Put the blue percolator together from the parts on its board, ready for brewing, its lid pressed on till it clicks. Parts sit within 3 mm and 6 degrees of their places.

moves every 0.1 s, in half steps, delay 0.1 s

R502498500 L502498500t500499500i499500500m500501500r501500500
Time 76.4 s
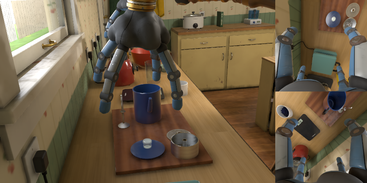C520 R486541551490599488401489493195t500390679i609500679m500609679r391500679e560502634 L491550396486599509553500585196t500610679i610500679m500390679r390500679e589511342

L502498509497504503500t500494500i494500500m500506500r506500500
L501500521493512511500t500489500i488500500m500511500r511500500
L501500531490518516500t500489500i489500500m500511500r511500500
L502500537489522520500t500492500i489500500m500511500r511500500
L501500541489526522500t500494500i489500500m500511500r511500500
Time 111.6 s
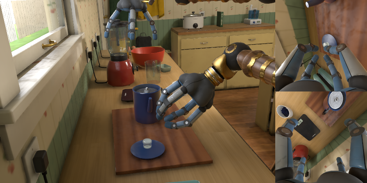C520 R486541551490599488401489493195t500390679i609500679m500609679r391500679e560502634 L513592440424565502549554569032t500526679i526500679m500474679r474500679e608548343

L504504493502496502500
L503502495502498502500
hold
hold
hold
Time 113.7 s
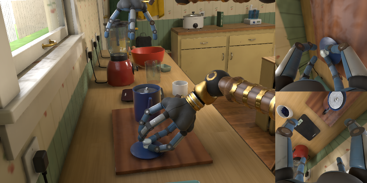C520 R486541551490599488401489493195t500390679i609500679m500609679r391500679e560502634 L498609439422563500545555571045t500531678i533500679m500466679r469499678e606557349

hold
Lt500498501i495500500m500505500r503501501
hold
Lt500497501i495500500m500505500r504501500
Lt500497501i495500500m500505500r498501500
Lt500496501i495500500m500505500
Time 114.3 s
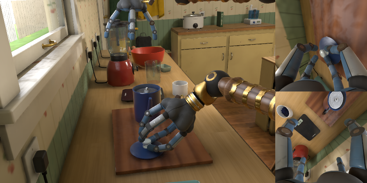C520 R486542551490599488401489493195t500390679i609500679m500609679r391500679e560502634 L498610439422563500545555571037t500528678i528500679m500471679r472499679e606557349

Lt500496501i495500500m500506500
Lt500501500i495500500m500506500
Lt500501500i495500500m500506500
Li494500500m500506500
Li494500500m500506500
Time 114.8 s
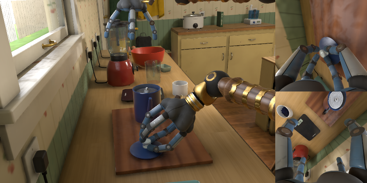C520 R486542551490599488401489493195t500390679i609500679m500609679r391500679e560502634 L498610439422563500545555571026t500525679i520500679m500480679r471498678e606557349

Li494500500m500506500
Li494500499m500507499
Li494500500m500502499
Lt500496499i496500498m500506497r502501500
Lt500491496i490500494m499512493r509501497
Lt500488494i484500490m499518490r515501493
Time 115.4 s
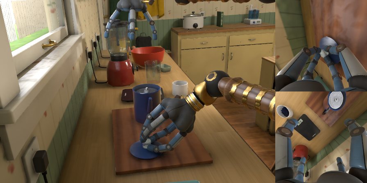C520 R486542551490599488401489493195t500390679i609500679m500609679r391500679e560502634 L498610439422563500545555571022t500526680i514500680m500484680r471499678e606557349

L502490500t500487493i483500489m499520488r516501492
L502474500m499519489
L503450507t500492496i491501495m499512494r511501495
L503426521r511500495e463474502
L504416538t500490495i490501494m499513492r513500494e446472510
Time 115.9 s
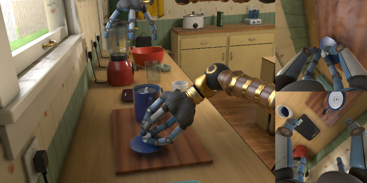C520 R486542551490599488401489493195t500390679i609500679m500609679r391500679e560502634 L498602440422563500545555571018t500524679i511500678m501487679r472499678e605556349

L505416552500502500500t500489494i488501493m498515491r515500493e437476523
L503416558t500487493i486501491m498517489r516500491e431478532
L503418560i487502492m498516490e428480537
L506424565500502502500e426482547
L507432571e421482558
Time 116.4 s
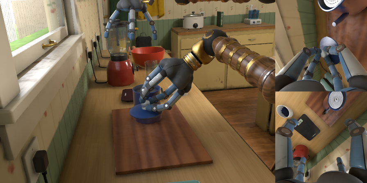C520 R486542551490599488401489493195t500390679i609500679m500609679r391500679e560502634 L498581453423563501546554570017t500524679i511500678m500487679r472499678e588549355

L506442581e419486568
L506456590500502502500e421490577
L508470594e428496584
L507484596e433500589
L506492590e444502586
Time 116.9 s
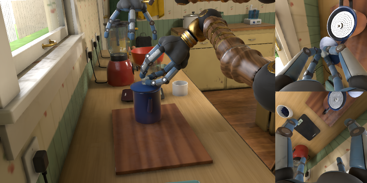C520 R486542551490599488401489493195t500390679i609500679m500609679r391500679e560502634 L499567479422563502547555569017t500524679i511500678m500487679r472499678e567545374

L507498577500502502500e459504575
L507500559501502504500i488503493m497516491r517500492e474502553
L506504538502502502500e485502531
L505506522
L504504511
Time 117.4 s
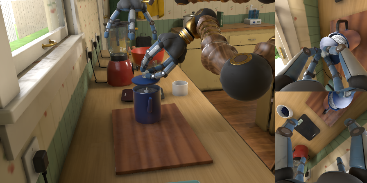C520 R486542551490599488401489493195t500390679i609500679m500609679r391500679e560502634 L500568497422562503547556569017t500524679i511500678m500487679r472499678e556546392

L503504507
L503502503
L504500501t499487493i489504494r518499491
hold
hold
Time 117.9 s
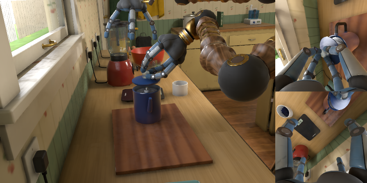C520 R486542551490599488401489493195t500390679i609500679m500609679r391500679e560502634 L500569499422562503547556569017t500524679i511500678m500487679r472499678e555547395

hold
L501516496
L501532496
L502530498t499487493i489504494m496515491e508512494
L504522499e505506495
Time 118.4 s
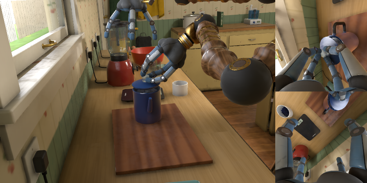C520 R486542551490599488401489493195t500390679i609500679m500609679r391500679e560502634 L500574498422562503547555569017t500524679i511500678m500487679r472499678e557549394

L502516498t499487493i490504494r519500490e505506495
L502514498
L503508497
hold
hold
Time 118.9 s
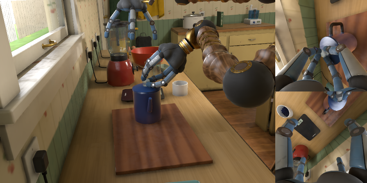C520 R486542551490599488401489493195t500390679i609500679m500609679r391500679e560502634 L500577499421562503547556569017t500524679i511501678m501487679r473498677e558550394

L501504496
L501510496
L501514496
L501516496
Lt499487493m494514492r518502491
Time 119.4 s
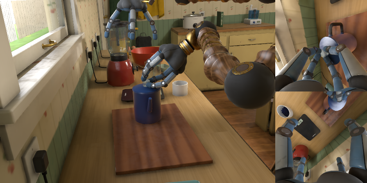C520 R486541551490599488401489493195t500390679i609500679m500609679r391500679e560502634 L501578499421561504546556569017t500524679i512500678m501487679r474498677e558551393

Lt500488494i483500490m498518489r514502494
L499504496
L499496496
L499492496e494490501
L501488496
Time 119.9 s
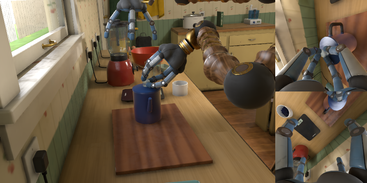C520 R486542551490599488401489493195t500390679i609500679m500609679r391500679e560502634 L501578499421562504547555569017t500524679i511500678m501488678r473498678e558551394

Li486499491m500516490r515501492
hold
Li488499492m500514491r517500491
Li486499491m501514492
hold
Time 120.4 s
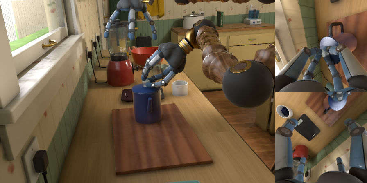C520 R486542551490599488401489493195t500390679i609500679m500609679r391500679e560502634 L500577498422562503547556569016t500525679i509501676m500489678r472499678e558550393

hold
Lt500492496i493499496m501507496r510500495
L504492499t500499500i499500500m500501500r501500500
L507492497t500501500i501500500m500499500r499500500
Lt500502500i502499500m501498500r499500500
L503496497t500502499i503499500m501497500r499500499
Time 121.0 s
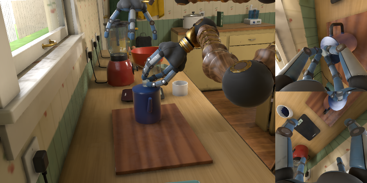C520 R486542551490599488401489493195t500390679i609500679m500609679r391500679e560502634 L501576498421562504547555569019t500527680i510502677m499488678r469499679e557550394

L505496497t500502499i503499500m501497500r499500499
L513490499t500507499i513499501m500488500r493500499
L521480499t500512500i523499502m500478501r487500500
L531462497t500515500i526499502m500475501r483500501e491486502
L540446495t500515500i524499501m500476501r482501501e486480507
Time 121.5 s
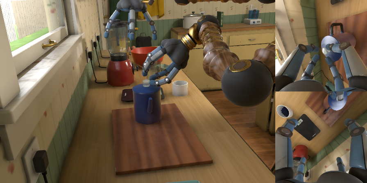C520 R486542551490599488401489493195t500390679i609500679m500609679r391500679e560502634 L504572498422562504547555569046t500537679i527501678m500472678r460499678e557550394

L548434496t500516500i521500501m500479501r482501501e483480513
L552430495i516500500m500484500r487500500e482478518
L550432497t500505500r494500500e480478524
L544440498r500500499e479470522
L534454495r503500500e475448509
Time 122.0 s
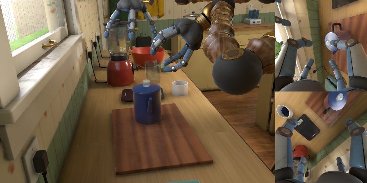C520 R486542551490599488401489493195t500390679i609500679m500609679r391500679e560502634 L515556498421562504547555569089t500555679i553500679m500447679r440500679e552544398

L524468495r504500500e476436499
L513486497r504500500e486458497
hold
L502498498
hold
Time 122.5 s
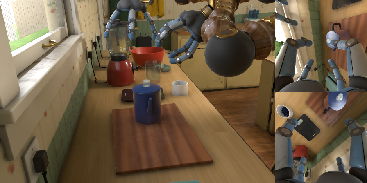C520 R486542551490599488401489493195t500390679i609500679m500609679r391500679e560502634 L520549497421562503547556569091t500555679i555500679m500445679r444500679e548533399

hold
hold
hold
hold
hold
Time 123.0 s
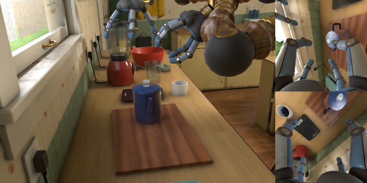C520 R486542551490599488401489493195t500390679i609500679m500609679r391500679e560502634 L520549498422562503547556569091t500555679i555500679m500445679r445500679e548533399

hold
hold
hold
hold
hold
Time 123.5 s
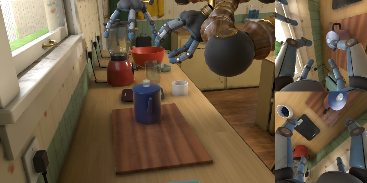C520 R486542551490599488401489493195t500390679i609500679m500609679r391500679e560502634 L520549498422562503547556569091t500555679i555500679m500445679r445500679e548533399

done
